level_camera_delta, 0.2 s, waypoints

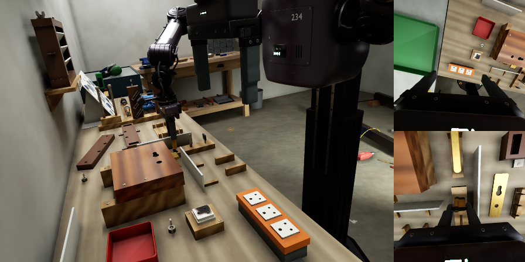R -130 357 886, 0 100 0, -36 0 93, 32. L 32 91 392, 0 100 0, -49 0 87, 110. Base. Camera 445, -4 37 93, 99 11 0

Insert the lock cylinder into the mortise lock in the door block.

R497465487500500500468 L500500500500500500500 B500500500
